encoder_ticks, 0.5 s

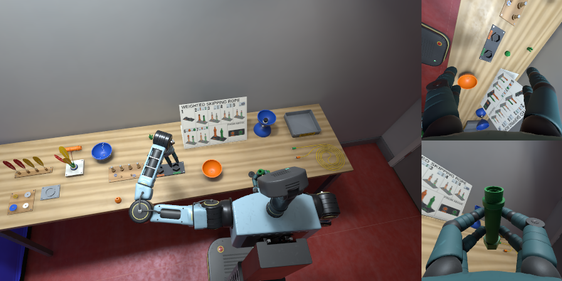R joints 6 25 -82 110 85 97 -29, 357 -79 203, 94 -24 25, -34 -80 50, 20, tips 19 -16 130, 19 20 131, -19 19 130, -19 -17 130. L joints 39 88 -22 111 -91 92 52, 441 424 335, 27 0 -96, 83 50 23, 112, tips 19 66 131, 19 -66 131, -19 -66 131, -19 66 131. Torso joints 768. Base. Camera -276 320 1541, 54 -8 -84, -9 -100 4
2114,2330,1119,3294,3014,3147,1722,20,19,-16,130,19,20,131,-19,19,130,-19,-17,130,2497,3055,1796,3315,1016,3097,2642,112,19,66,131,19,-66,131,-19,-66,131,-19,66,131,768,0,0,2048

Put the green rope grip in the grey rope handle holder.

2041,2256,1166,3424,3180,3167,1905,5,19,8,118,19,-17,109,-19,-17,110,-19,16,111,2498,3054,1797,3316,1016,3098,2643,112,19,66,131,19,-66,131,-19,-66,131,-19,66,131,768,0,0,2048
